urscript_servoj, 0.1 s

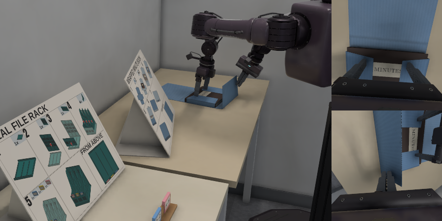R joints 97 27 -111 109 -55 -20 49, 490 -16 72, 37 21 -90, 78 45 43, 2. L joints 88 21 -102 71 -75 -6 170, 584 132 34, 12 7 -99, 50 -86 0, 104. Torso joints 648. Base. Camera -880 1313 650, 77 -52 -36, -55 -84 3
servoj([1.6944, 0.4688, -1.9348, 1.9078, -0.9596, -0.3417, 0.8510]) # right
rq_move(251) # right
servoj([1.5277, 0.3713, -1.7840, 1.2355, -1.3147, -0.1052, 2.9692]) # left
rq_move(13) # left
set_torso([0.648])
set_base([0.000, 0.000, 0.0000])

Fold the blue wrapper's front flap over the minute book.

servoj([1.6337, 0.5106, -1.9962, 1.9433, -0.8135, -0.4839, 0.7772]) # right
rq_move(241) # right
servoj([1.5209, 0.3727, -1.7882, 1.2339, -1.3072, -0.1055, 2.9621]) # left
rq_move(12) # left
set_base([0.000, 0.000, -0.0002])
